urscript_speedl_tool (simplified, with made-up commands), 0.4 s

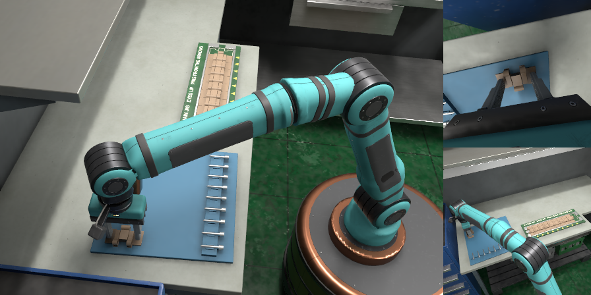R -179 869 534, 0 100 0, -100 0 5, 54. Camera 896, 4 73 68, 100 -5 0

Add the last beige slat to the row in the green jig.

speedl(in_tool([0.000, 0.000, 0.001, 0.00, 0.00, 0.02]), a=5)
rq_move(222)
